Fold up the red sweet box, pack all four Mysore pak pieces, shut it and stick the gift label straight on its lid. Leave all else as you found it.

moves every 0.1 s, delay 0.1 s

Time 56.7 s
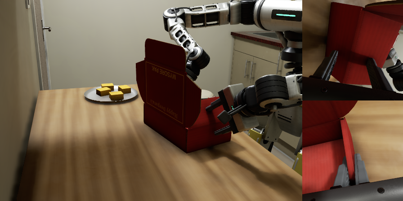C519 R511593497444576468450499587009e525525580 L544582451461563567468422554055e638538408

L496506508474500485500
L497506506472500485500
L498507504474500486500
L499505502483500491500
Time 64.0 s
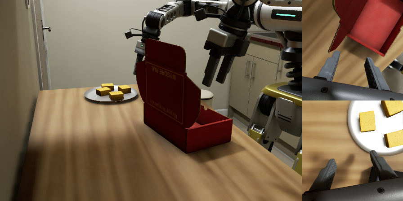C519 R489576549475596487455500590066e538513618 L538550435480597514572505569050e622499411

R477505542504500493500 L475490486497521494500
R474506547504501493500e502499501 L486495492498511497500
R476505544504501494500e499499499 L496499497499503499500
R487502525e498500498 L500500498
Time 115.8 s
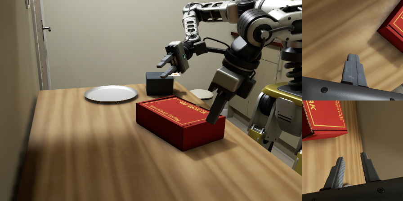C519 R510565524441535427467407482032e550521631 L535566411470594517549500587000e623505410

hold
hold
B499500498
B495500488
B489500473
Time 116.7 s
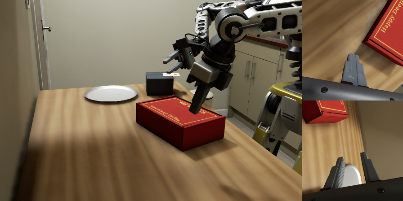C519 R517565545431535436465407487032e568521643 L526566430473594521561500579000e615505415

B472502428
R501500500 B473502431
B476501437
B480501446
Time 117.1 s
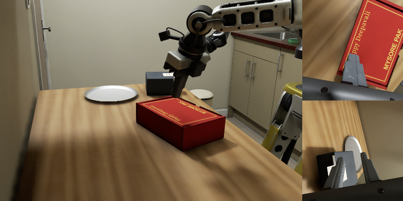C519 R534565574420535452463407494032e603521660 L518566460478594526576500565000e601505427

L500500499 B485501459
B490501475
R499500498 L500501498 B496500490
L500501497
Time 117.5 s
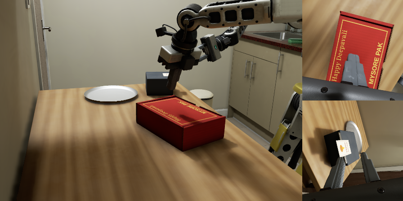C519 R544565587415535461463407498032e626521666 L517566475480594528583501556000e595505435

hold
L500500500
R500500500
hold
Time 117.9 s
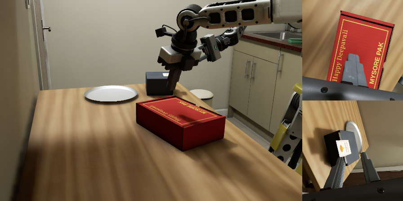C519 R544565587415535461463407498032e626521666 L517566475480594528582500557000e595505435

hold
hold
R493521497500499500500
R487538494500498500500
R490531495
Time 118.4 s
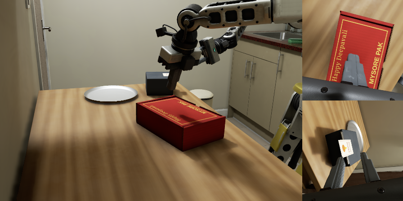C519 R542571586415535460463407498032e624522665 L517566475480594528582501557000e595505435

R497511498
hold
hold
R487505494
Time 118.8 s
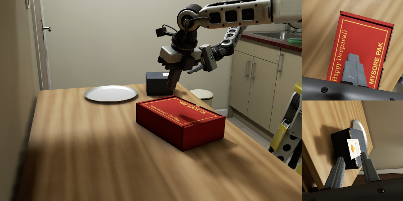C519 R540576585416535459463407498032e620526663 L517566475480594528582501557000e595505435

R476510488
R474510487
R481508490
R488505494
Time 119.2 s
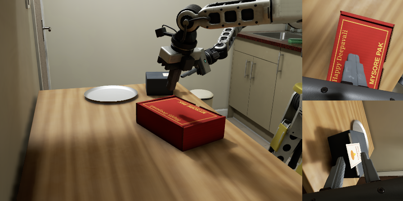C519 R531579581416535459463407498032e612529660 L517566475480594528582500557000e595505435

R494503497
hold
R499500500
R500500500500499500468
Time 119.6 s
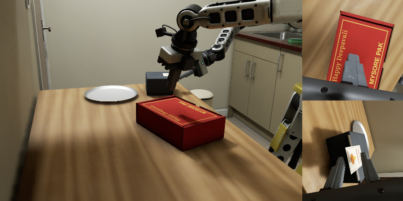C519 R529580579416535459463407498032e609531658 L517566475480594528582500557000e595505435

R500500500
hold
hold
hold
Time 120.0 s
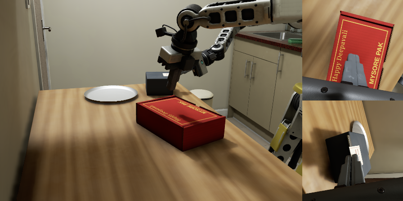C519 R529580579416535458463407497000e609531658 L517566475480594528582500557000e595505435

R500497500
R501492500
R502482500500499500500
R503475498500497500500
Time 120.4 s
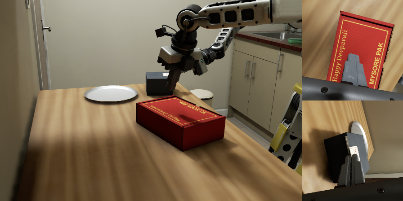C519 R529578579416535458463407497000e610530658 L517566475480594528582500557000e595505435

R501474485500495500500e495486500
R499480470500493501500e482489492
R495489454500492501500e469498482
R492497445500492500500
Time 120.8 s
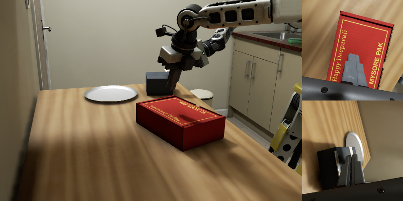C519 R529569571420534452464407494000e607525658 L517566475480594528582501557000e595505435

R491501441500492500500
R491501441500492501500
R492501441500492501500
R492501441500493500500e467504458
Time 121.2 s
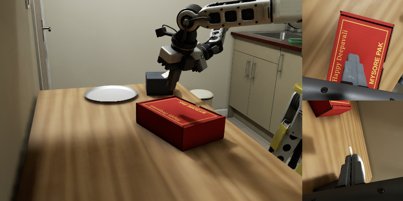C519 R526569546426534442465407490000e591528644 L517566475480594528582501557000e595505435

R492501441500493500500e470501456
R492501442500492501500e474501455 L500502500
R492501442499492501500e478501454 L500510500
R492501442499492500500e482502453 L500517500
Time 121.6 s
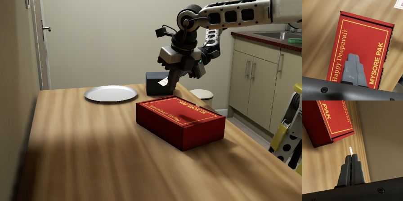C519 R523569521432533434467406486000e579529626 L517567475480594528582501557000e595505435

R494502441500492500500e486503452 L500513500
R498503442500492501500e490504452 L500505500
R504504448500493501500
R508506456500494500500
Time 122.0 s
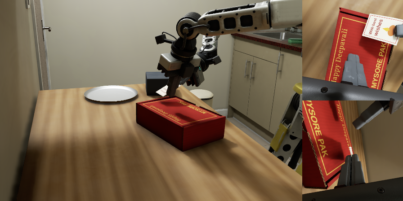C519 R521570496440532427470406483000e573530605 L517571475480594528582500557000e594507435

R512507461500494500500
R513507464500495501500
R509504478500497501500
R504502492
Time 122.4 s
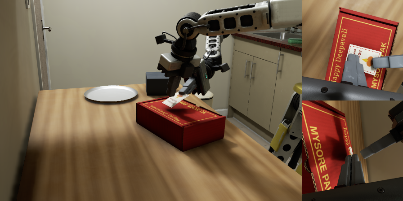C519 R526573479446532422472406481000e573533590 L517571475480594528582500557000e594507435

hold
hold
hold
hold
R500508502500499499500 L500512502
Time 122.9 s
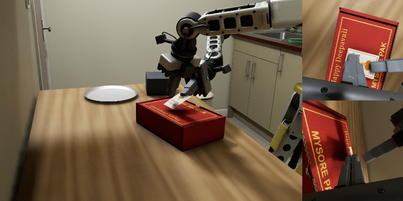C519 R527573479446532422472406481000e573534588 L517571475480594528582500557000e594507435

R501516504500498499500 L501524503
R500517503 L501527502
R500511501 L500520501
R501506500 L500514500
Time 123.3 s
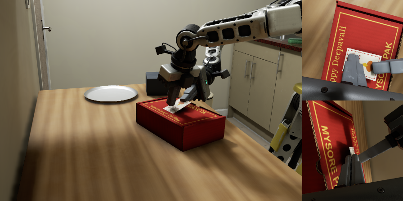C519 R527578480448533421472406480000e574538589 L517579476480594528583500557000e594511435

L500510500
L500505500
hold
hold
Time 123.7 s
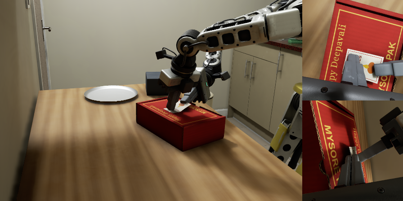C519 R527579480448532421472406480000e574539589 L517582476480594528582501557000e593513436

R500500500500500500510
R500500500500500500509
hold
hold
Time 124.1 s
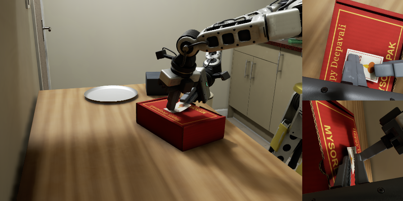C519 R527579480448532421472406480009e574539589 L517582476480594528582501557000e593513436

R501500501
R502498503
R508497506
R516497511
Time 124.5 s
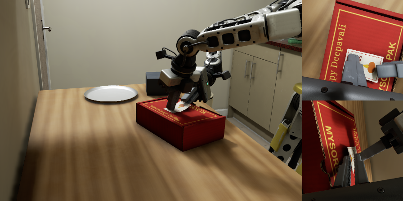C519 R528579481447532421472406480009e574539590 L517582476480594528582501557000e593513436

R515491519501500499500 L502501501
R504480529503500495500 L505496503
R489474535505500493500e490444524 L509494506
R477478536506500492500 L513496509e505491495
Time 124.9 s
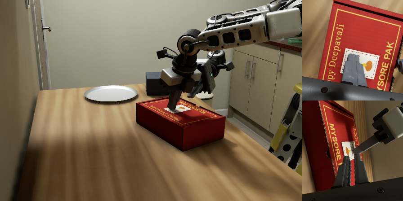C519 R532573490449537422468408478009e573533599 L518581477480594528583501556000e594512435

R470483535506500492500 L513503508
R467484535505500491500 L507508504
R466484535505500492500 L501508501
R466484534505500492500
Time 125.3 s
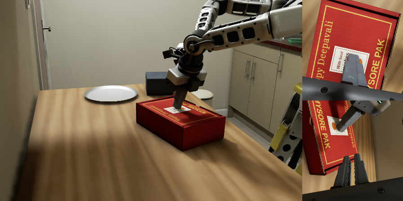C519 R519565505454549426457415471009e571509604 L522582479480594528582501557000e595510433

R466485534505500492500 L501501501500501499500
R465485535505500492500 L504495503
R474488527505500494540 L509493506
R489493514503500497540 L513496509
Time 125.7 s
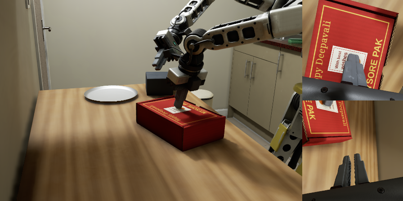C519 R504559520460559430448422465009e575490598 L523581480481594528583500556000e595510433

R499499503501500499540 L512503508
R500501500500500500512 L506508504
L502509501
hold
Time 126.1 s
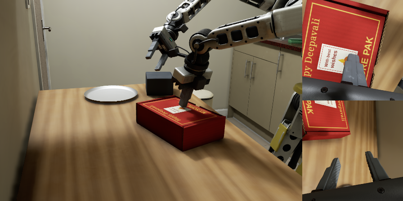C519 R503558521461560430447423463050e576488595 L527582483481594528583500556000e597510432

hold
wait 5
R499501500
hold
hold
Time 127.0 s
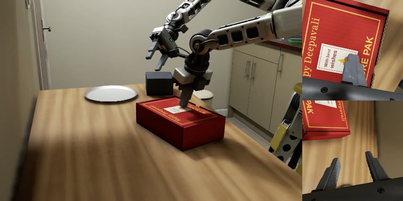C519 R503558521461560430447423463050e575488595 L527582483480594528583500556000e597510432

hold
L500494500
L501484497500500500540
L505474486500500500540
L512471475500500500540e521487482
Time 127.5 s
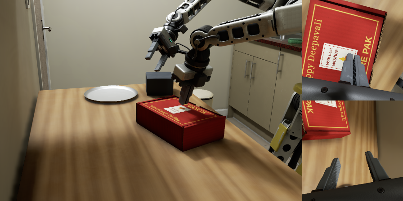C519 R503558521461560430447423463050e575488595 L527578482481594528583500556018e598509431

R500500499 L515470468501500500537e524488480
L515471467
L514471468
L514473470
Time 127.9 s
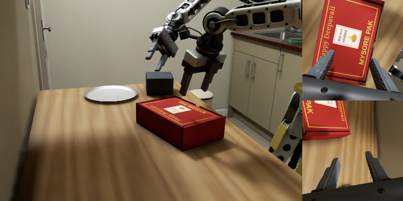C519 R503558521461560430447423463050e575488595 L534566468480594529583500556070e608504423

L509483481
hold
hold
hold
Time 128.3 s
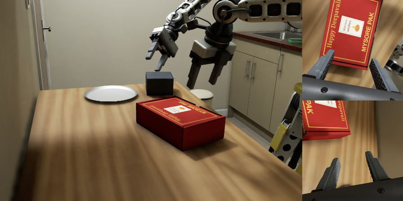C519 R503558521461560430447423463050e575488595 L537560462481594529583500556070e614503419

hold
hold
hold
hold
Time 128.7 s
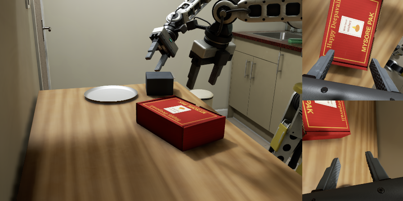C519 R503558521461560430447423463050e575488595 L537560462481594529583500556070e614503419

hold
hold
hold
hold
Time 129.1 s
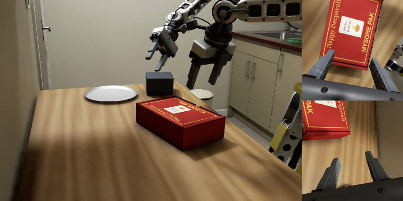C519 R503558521461560430447423463050e575488595 L537560462481594529583500556070e614503419

done
